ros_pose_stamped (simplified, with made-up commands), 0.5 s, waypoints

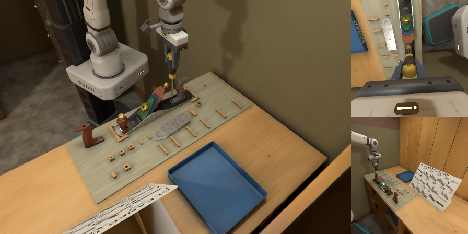R 499 -54 1034, 0 0 -100, -95 32 0, 31. Camera 893 -594 1510, -38 54 -75, 81 58 1
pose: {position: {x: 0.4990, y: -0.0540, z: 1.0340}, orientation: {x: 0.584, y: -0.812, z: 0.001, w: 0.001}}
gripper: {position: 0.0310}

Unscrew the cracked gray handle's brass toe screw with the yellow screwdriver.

pose: {position: {x: 0.4995, y: -0.0526, z: 1.0309}, orientation: {x: 0.011, y: -1.000, z: 0.001, w: 0.002}}
gripper: {position: 0.0215}
